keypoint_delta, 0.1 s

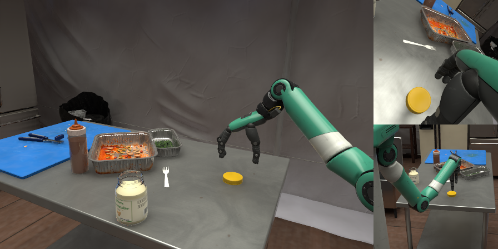R 191 356 864, 0 100 0, -90 0 43, 98, tips 21 -1 153, 30 117 155, 6 117 154. Camera 450, 1 28 96, 100 -2 0

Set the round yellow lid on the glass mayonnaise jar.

R499508497504501499496500503t500500500i500500500m500500500
